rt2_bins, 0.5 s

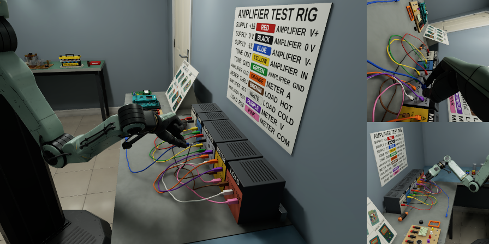R 594 289 143, 56 41 -72, -49 86 12, 0, tips 17 43 148, 22 67 150, 8 54 75, -14 52 68. Base. Camera 944 -334 576, -44 78 -44, 87 49 1

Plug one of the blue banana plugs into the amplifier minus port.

0 141 173 101 129 126 156 255 128 128 128 128 128 128 128 128 128 128 128 128 128 128 128
